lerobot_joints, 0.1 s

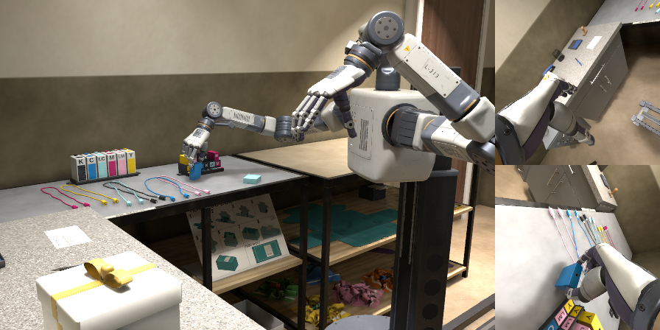R joints 52 59 -34 77 88 -74 -54, 615 -426 64, 16 -11 -98, 56 83 0, 35, tips 15 11 125, 15 78 125, 7 43 72, -10 41 63, -22 39 58. L joints 98 88 -53 108 91 -97 20, 421 460 315, 0 0 -100, -100 0 0, 96, tips 15 12 123, 21 -106 124, 4 -106 125, -13 -107 122, -28 -104 102. Torso joints 578. Base. Camera 753 1340 458, -19 -96 -22, -98 19 0
{"right_j1.pos": 52.3, "right_j2.pos": 59.0, "right_j3.pos": -34.4, "right_j4.pos": 77.1, "right_j5.pos": 88.4, "right_j6.pos": -74.4, "right_j7.pos": -53.9, "right_grip.pos": 36, "right_thumb_x.pos": 15.1, "right_thumb_y.pos": 10.7, "right_thumb_z.pos": 124.6, "right_index_x.pos": 15.0, "right_index_y.pos": 77.6, "right_index_z.pos": 125.3, "right_middle_x.pos": 6.6, "right_middle_y.pos": 43.5, "right_middle_z.pos": 72.1, "right_ring_x.pos": -10.1, "right_ring_y.pos": 40.7, "right_ring_z.pos": 63.5, "right_little_x.pos": -21.7, "right_little_y.pos": 39.4, "right_little_z.pos": 58.0, "left_j1.pos": 97.6, "left_j2.pos": 87.9, "left_j3.pos": -53.4, "left_j4.pos": 108.0, "left_j5.pos": 91.2, "left_j6.pos": -97.3, "left_j7.pos": 19.9, "left_grip.pos": 100, "left_thumb_x.pos": 15.1, "left_thumb_y.pos": 12.0, "left_thumb_z.pos": 123.1, "left_index_x.pos": 21.1, "left_index_y.pos": -105.7, "left_index_z.pos": 124.2, "left_middle_x.pos": 4.0, "left_middle_y.pos": -106.2, "left_middle_z.pos": 125.3, "left_ring_x.pos": -12.5, "left_ring_y.pos": -106.9, "left_ring_z.pos": 121.6, "left_little_x.pos": -28.1, "left_little_y.pos": -104.4, "left_little_z.pos": 102.2, "t1.pos": 577.5, "forward.pos": 0.0, "left.pos": 0.0, "turn_left.pos": 0.0}

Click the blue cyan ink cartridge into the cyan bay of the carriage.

{"right_j1.pos": 53.2, "right_j2.pos": 58.8, "right_j3.pos": -34.4, "right_j4.pos": 76.7, "right_j5.pos": 88.2, "right_j6.pos": -75.2, "right_j7.pos": -53.8, "right_grip.pos": 33, "right_thumb_x.pos": 15.1, "right_thumb_y.pos": 12.1, "right_thumb_z.pos": 124.6, "right_index_x.pos": 15.2, "right_index_y.pos": 76.5, "right_index_z.pos": 125.2, "right_middle_x.pos": 6.6, "right_middle_y.pos": 43.4, "right_middle_z.pos": 72.4, "right_ring_x.pos": -10.2, "right_ring_y.pos": 40.9, "right_ring_z.pos": 63.3, "right_little_x.pos": -21.4, "right_little_y.pos": 39.4, "right_little_z.pos": 58.0, "left_j1.pos": 97.6, "left_j2.pos": 87.9, "left_j3.pos": -53.4, "left_j4.pos": 108.0, "left_j5.pos": 91.2, "left_j6.pos": -97.3, "left_j7.pos": 19.9, "left_grip.pos": 100, "left_thumb_x.pos": 15.1, "left_thumb_y.pos": 12.0, "left_thumb_z.pos": 123.1, "left_index_x.pos": 21.1, "left_index_y.pos": -105.7, "left_index_z.pos": 124.2, "left_middle_x.pos": 4.0, "left_middle_y.pos": -106.2, "left_middle_z.pos": 125.3, "left_ring_x.pos": -12.5, "left_ring_y.pos": -106.9, "left_ring_z.pos": 121.6, "left_little_x.pos": -28.1, "left_little_y.pos": -104.4, "left_little_z.pos": 102.2, "t1.pos": 577.5, "forward.pos": -0.2, "left.pos": -0.1, "turn_left.pos": 0.0}
